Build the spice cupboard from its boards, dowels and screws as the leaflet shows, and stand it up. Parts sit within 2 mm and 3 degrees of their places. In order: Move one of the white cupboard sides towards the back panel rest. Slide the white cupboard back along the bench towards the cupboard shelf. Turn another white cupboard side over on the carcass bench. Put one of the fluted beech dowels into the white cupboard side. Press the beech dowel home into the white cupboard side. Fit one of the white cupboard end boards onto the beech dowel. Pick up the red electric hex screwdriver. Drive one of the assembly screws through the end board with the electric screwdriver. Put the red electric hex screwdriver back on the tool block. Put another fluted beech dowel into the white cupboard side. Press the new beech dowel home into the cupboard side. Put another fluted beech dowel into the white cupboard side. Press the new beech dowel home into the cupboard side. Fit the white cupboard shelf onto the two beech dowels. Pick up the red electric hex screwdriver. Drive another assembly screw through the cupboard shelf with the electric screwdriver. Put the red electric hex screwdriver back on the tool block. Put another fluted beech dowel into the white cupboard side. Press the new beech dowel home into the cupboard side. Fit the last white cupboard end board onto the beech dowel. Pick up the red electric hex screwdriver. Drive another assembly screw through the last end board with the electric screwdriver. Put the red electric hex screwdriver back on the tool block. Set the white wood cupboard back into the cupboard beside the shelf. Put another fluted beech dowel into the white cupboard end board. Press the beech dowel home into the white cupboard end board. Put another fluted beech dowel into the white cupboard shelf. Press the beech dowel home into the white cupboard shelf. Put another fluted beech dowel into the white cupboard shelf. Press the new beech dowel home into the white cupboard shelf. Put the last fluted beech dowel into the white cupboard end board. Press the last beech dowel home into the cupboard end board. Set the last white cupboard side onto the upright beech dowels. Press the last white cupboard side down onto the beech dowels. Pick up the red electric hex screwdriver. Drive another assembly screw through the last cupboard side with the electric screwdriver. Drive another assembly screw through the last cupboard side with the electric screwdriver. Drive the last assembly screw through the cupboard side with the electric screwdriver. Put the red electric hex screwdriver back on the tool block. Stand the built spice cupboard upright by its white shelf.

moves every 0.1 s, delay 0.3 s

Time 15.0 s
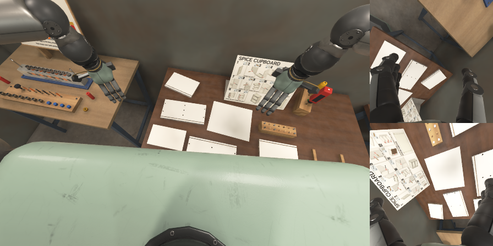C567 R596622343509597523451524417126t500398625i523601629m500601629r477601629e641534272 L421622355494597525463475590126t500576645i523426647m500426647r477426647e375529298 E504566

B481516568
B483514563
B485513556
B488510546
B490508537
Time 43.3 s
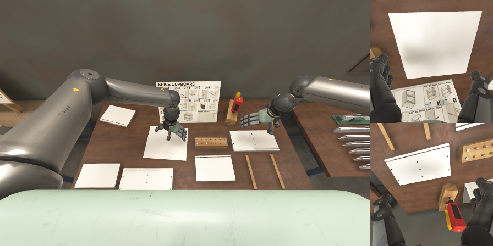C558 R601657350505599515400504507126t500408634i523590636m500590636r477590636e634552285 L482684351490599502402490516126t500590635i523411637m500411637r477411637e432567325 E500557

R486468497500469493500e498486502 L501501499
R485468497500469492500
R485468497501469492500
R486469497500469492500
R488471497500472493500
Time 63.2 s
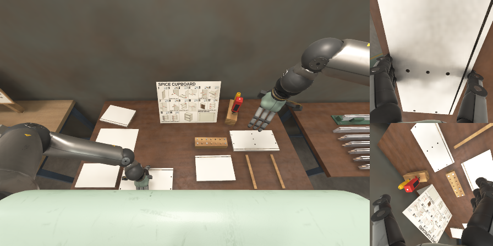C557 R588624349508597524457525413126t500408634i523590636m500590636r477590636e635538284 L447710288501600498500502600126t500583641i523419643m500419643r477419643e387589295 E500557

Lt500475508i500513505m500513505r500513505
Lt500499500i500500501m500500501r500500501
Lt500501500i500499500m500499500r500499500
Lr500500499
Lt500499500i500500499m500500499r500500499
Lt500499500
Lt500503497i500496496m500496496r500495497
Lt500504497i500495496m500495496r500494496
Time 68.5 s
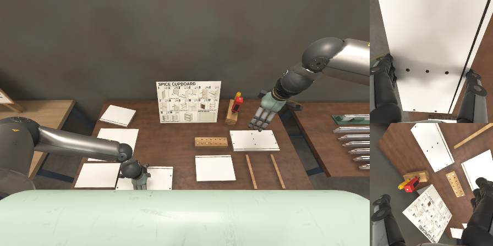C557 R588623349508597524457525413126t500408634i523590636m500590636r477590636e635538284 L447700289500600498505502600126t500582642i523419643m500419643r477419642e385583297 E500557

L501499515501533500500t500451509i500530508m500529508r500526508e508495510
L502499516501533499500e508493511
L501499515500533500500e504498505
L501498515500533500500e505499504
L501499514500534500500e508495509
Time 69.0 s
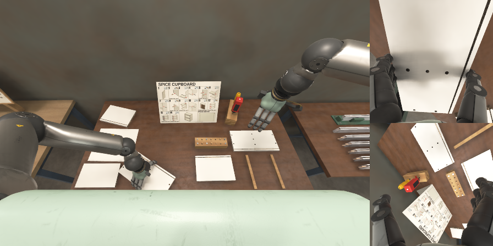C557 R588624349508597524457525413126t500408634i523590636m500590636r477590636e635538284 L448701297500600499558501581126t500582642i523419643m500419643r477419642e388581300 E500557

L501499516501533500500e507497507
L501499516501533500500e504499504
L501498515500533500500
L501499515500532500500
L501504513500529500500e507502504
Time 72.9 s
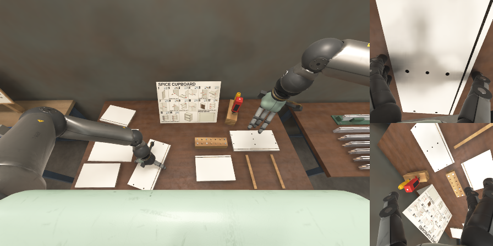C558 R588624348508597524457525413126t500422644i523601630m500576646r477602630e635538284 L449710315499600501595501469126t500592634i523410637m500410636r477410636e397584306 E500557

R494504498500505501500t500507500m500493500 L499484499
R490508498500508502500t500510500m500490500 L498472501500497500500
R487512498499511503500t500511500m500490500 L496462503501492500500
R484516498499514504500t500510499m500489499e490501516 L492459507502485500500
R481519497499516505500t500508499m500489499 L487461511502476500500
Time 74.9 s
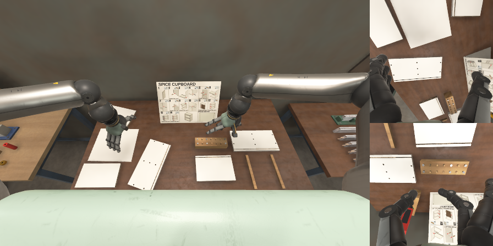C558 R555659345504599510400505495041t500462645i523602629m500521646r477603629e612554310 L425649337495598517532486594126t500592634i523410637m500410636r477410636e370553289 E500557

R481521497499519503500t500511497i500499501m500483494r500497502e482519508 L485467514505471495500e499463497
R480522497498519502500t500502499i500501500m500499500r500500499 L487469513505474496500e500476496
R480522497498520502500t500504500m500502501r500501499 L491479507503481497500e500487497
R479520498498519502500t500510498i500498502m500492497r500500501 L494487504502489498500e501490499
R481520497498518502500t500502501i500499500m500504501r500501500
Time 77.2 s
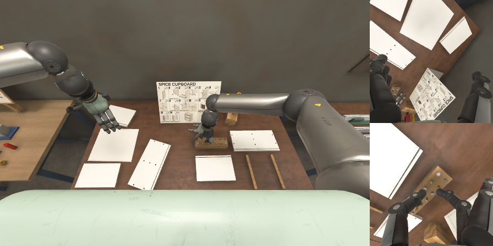C558 R530686342500600500429501571020t500480645i523602630m500518646r477603629e589578318 L414624348492597524456475586126t500592634i523410637m500410636r477410636e368537282 E500557

R499518498
R500517498
R501515499
R501512499
R501510499
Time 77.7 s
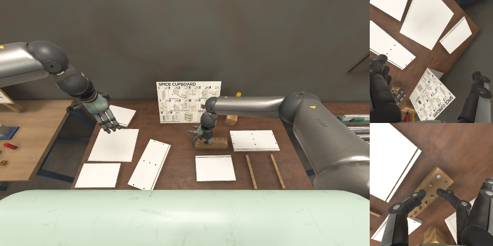C558 R529692342500600499429501571020t500480645i523602630m500518646r477603629e587582317 L414624348492597524456475586126t500592634i523410637m500410636r477410636e368537282 E500557

R500509499
R501505499
R501501499
R501500499
hold
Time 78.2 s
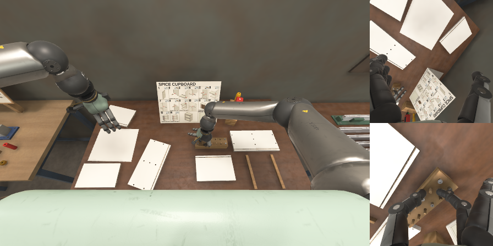C558 R529698342500600500430501571020t500480645i523602630m500518646r477603629e585585316 L414624348492597524456475586126t500592634i523410637m500410636r477410636e368537282 E500557

Rt500502500m500499500
Rt500505500m500496500
hold
Rt500505500m500496500
Rt500505500m500496500
Rt500505500m500496500
Rt500505500m500496500
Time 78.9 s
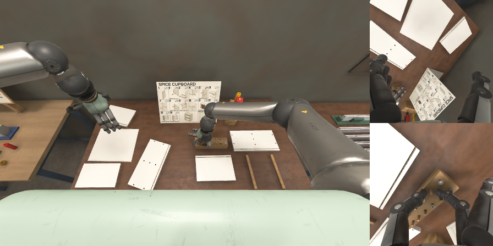C558 R530699342501600500429501571013t500484645i523602630m500514646r477603629e585585316 L414624348492597524456475586126t500592634i523410637m500410636r477410636e368537283 E500557

Rt500505500m500496500
Rt500503500m500498500
Rt500503498i500500499m500496498
Rt500506497i500497502m500491496r500496503
Ri500494505m500490496r500492506
Rt500506497i500494505
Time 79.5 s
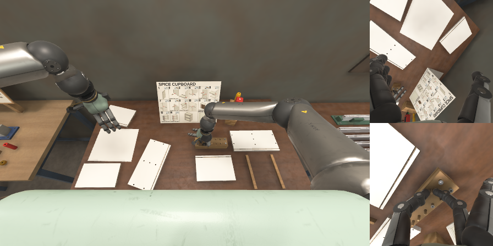C557 R530698342501600499429501571005t500488646i523602630m500511647r477603629e585585316 L414624348492597524456475586126t500592634i523410637m500410636r477410636e368537283 E500557

Ri500495504r500494505
Ri500496503r500493505
Rt500506498
Rr500493504
R501499499i500498501r500493504
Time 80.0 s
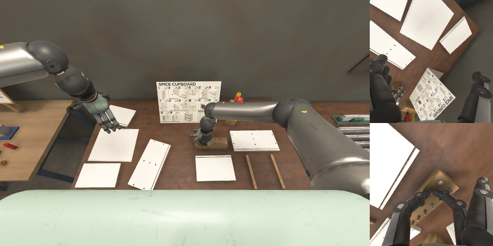C558 R529699342500600500429501571003t500489644i523593637m500510646r477595635e585585316 L414624348492597524456475586126t500592634i523410637m500410636r477410636e368537282 E500557

R501495499r500493504e498495503
R501490499r500493504
R500487499i500497502r500493503
R501485499
R501485499
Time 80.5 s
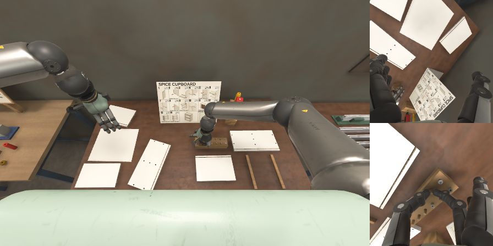C558 R529697342500600500429500571003t500489645i523588640m500510646r477584642e585584317 L414624348492597524456475586126t500592634i523410637m500410636r477410636e368537282 E500557

R501486499
R501491499i500501499
hold
hold
Ri500498501
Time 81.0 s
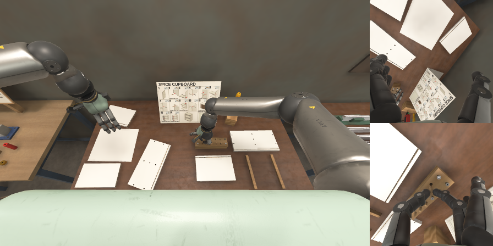C558 R529690342500600500430500571003t500489645i523586642m500510646r477578645e588580317 L414624348492597524456475586126t500592634i523410637m500410636r477410636e368537282 E500557

B500500501
Ri500496502m500490496 B500503510
B500508526
R499499499 B500513542
Ri500497501 B501517555
B501519562
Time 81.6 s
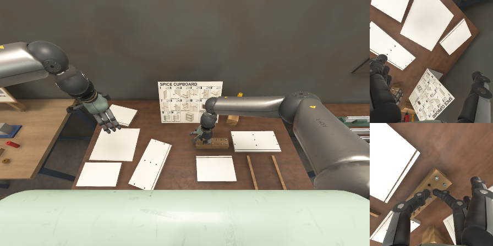C558 R529690342500600500430500571003t500489645i523584643m500510646r477578645e588580316 L413624348492597524456475586126t500592634i523410637m500410636r477410636e367537284 E500557

Ri500497501 B500520563
Ri500497501 B500518558
B500514546
B500509531
B500504513
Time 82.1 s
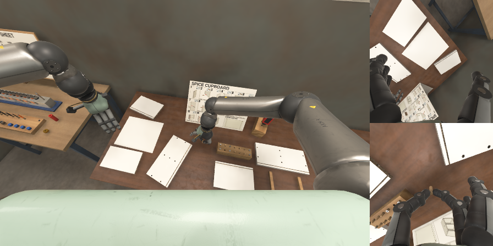C558 R530690342501600499429501571003t500489645i523579644m500510646r477578645e592580315 L414624348492597524456475586126t500592634i523410637m500410636r477410636e371537285 E500557

hold
hold
hold
hold
hold
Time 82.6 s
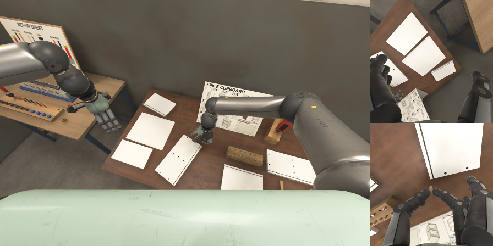C558 R530690342500600500430501571003t500489645i523578645m500510646r477578645e588580318 L414624348492597524456475586126t500592634i523410637m500410636r477410636e368537283 E500557

hold
hold
hold
R501500500500492500500
R499500500500483500500
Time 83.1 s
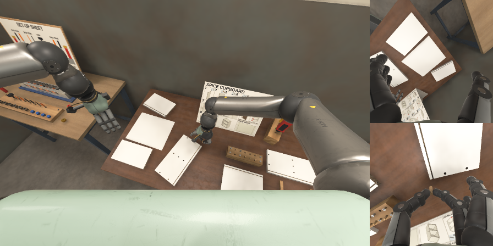C558 R530690342500600500429501571003t500489645i523578645m500510646r477578645e588580318 L414624348492597524456475586126t500592634i523410637m500410636r477410636e368537282 E500557

R497500500500475500500
R497501501500469499500
R497501502499467499500
R497501501499467500500e487491507
R498502501500467500500
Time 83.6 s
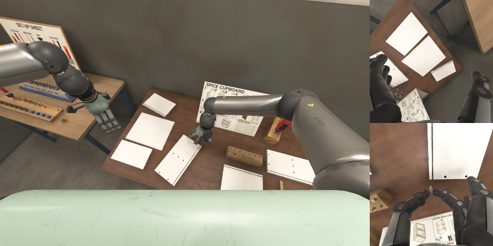C558 R528691342501600499412501547003t500489645i523578645m500510646r477578645e586579318 L413624348492597524456475586126t500592634i523410637m500410636r477410636e368537282 E500557

R497501501500466500500
R497501501499466500500
R497501502499467500500
R498502501499467500500e484491506
R497501501499466500500
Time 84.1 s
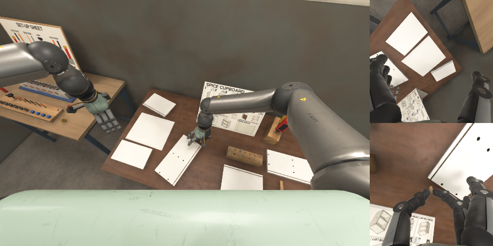C558 R526692344502600499401502485003t500489645i523578645m500510646r477578645e580575322 L414624348492597524456475586126t500592634i523410637m500410636r477410636e368537282 E500557

R497500502499467500500e488497503
R498501501499467500500e492502501
R498502501499467500500e493504500
R497501501499467500500e492504500
R497501501499467500500
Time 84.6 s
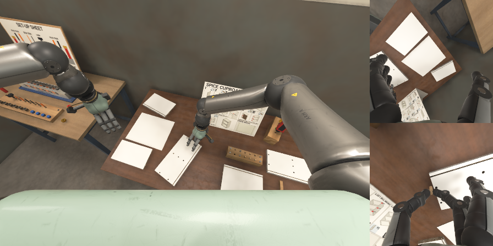C558 R525693345503600498429500429003t500489645i523578645m500510646r477578645e574571324 L414624348492597524456475586126t500592634i523410637m500410636r477410636e368537282 E500557

R498501501499466500500e491502501
R497501501499466500500
R497502501498467500500e493505499
R498501502498467500500
R498501501498467501500e494505499
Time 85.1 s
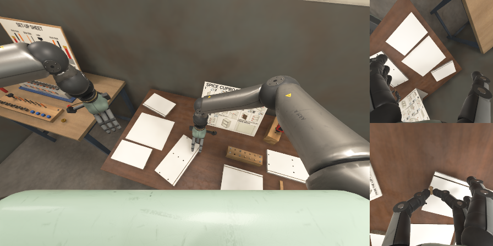C558 R523694346504600497485498401003t500489645i523578645m500510646r477578645e570571324 L414624348492597524456475586126t500592634i523410637m500410636r477410636e368537282 E500557

R497501502498466501500
R498502500498467500500e492505499
R498501501499468500500
R498501501498469501500
R498500501499475501500
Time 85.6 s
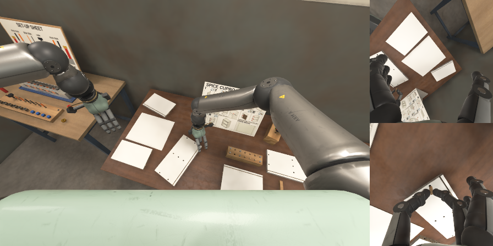C558 R521695348505600496547494412003t500489645i523578645m500510646r477578645e566573324 L414624348492597524456475586126t500592634i523410637m500410636r477410636e368537282 E500557

R499500499499484500500
R500500500500492500500
R501499500
hold
hold
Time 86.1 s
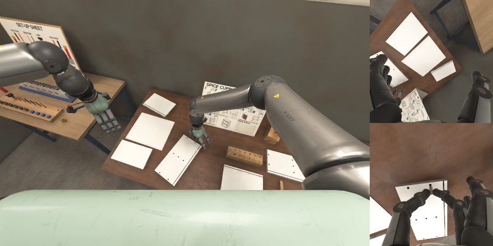C558 R520696348507600496580492441003t500489645i523578645m500510646r477578645e562572325 L414624348492597524456475586126t500592634i523410637m500410636r477410636e368537282 E500557

R500503498499500501500
R500507496499499501500
R499508496
R499508496
R500507497
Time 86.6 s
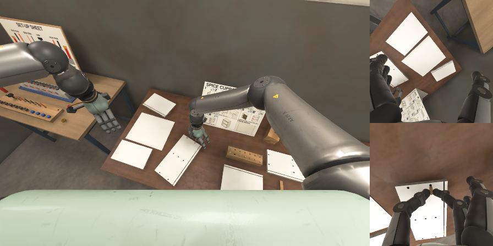C558 R520697348506600495581493442003t500489645i523578645m500510646r477578645e562572325 L414624348492597524456475586126t500592634i523410637m500410636r477410636e368537282 E500557

R501505498
R501503499
R500503498
R500503497
R500503497e500508497
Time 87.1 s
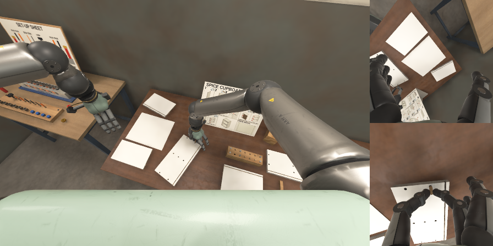C558 R519701347506600495581493442003t500489645i523578645m500510646r477578645e561575324 L414624348492597524456475586126t500592634i523410637m500410636r477410636e368537282 E500557

R500503498e502510496
R501504499e501509496
hold
hold
hold
